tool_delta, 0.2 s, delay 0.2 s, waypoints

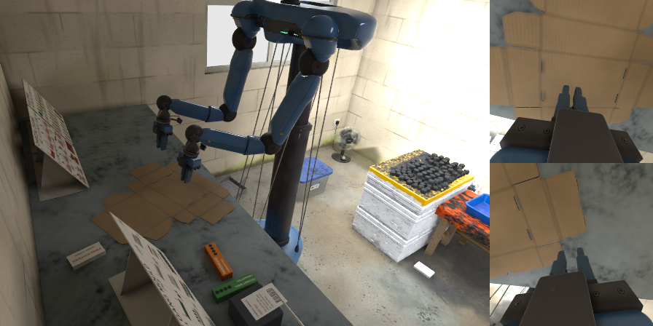R -357 801 1412, -10 99 -12, -76 1 65, 23. L -198 810 1158, -18 98 -2, -74 -12 66, 11. Base. Camera 1739, 4 52 85, 100 -8 0

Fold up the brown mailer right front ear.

R486486518500506493477 L503530512496506491489 B500500500
